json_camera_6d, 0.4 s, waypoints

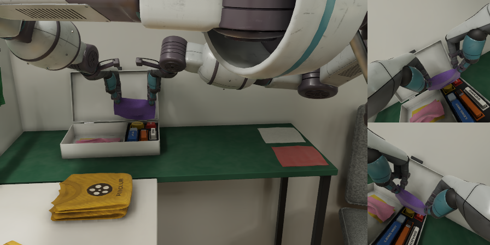R -113 -84 1257, -20 83 52, -16 -56 82, 0, tips 22 47 154, 25 66 156, 9 55 83. L -233 -79 1242, 19 81 55, -3 57 -82, 0, tips 22 -60 151, 23 -80 154, 9 -56 79. Base. Camera 519, -1 -94 -35
{"right": {"position": [-0.113, -0.084, 1.257], "rotation": [-0.966, -0.079, -0.247, -0.163, -0.555, 0.816], "gripper": 0.000, "thumb": [0.022, 0.047, 0.154], "index": [0.025, 0.066, 0.156], "middle": [0.009, 0.055, 0.083]}, "left": {"position": [-0.233, -0.079, 1.242], "rotation": [0.982, -0.139, -0.130, -0.029, 0.568, -0.822], "gripper": 0.000, "thumb": [0.022, -0.060, 0.151], "index": [0.023, -0.080, 0.154], "middle": [0.009, -0.056, 0.079]}, "base": [0.000, 0.000, 0.000]}

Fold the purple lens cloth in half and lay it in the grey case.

{"right": {"position": [-0.185, -0.080, 1.257], "rotation": [-0.966, -0.065, -0.252, -0.166, -0.593, 0.788], "gripper": 0.000, "thumb": [0.022, 0.059, 0.151], "index": [0.027, 0.054, 0.152], "middle": [0.009, 0.056, 0.080]}, "left": {"position": [-0.306, -0.074, 1.243], "rotation": [0.983, -0.123, -0.134, -0.033, 0.602, -0.797], "gripper": 0.000, "thumb": [0.022, -0.062, 0.151], "index": [0.023, -0.077, 0.153], "middle": [0.009, -0.055, 0.079]}, "base": [-0.001, 0.000, 0.000]}
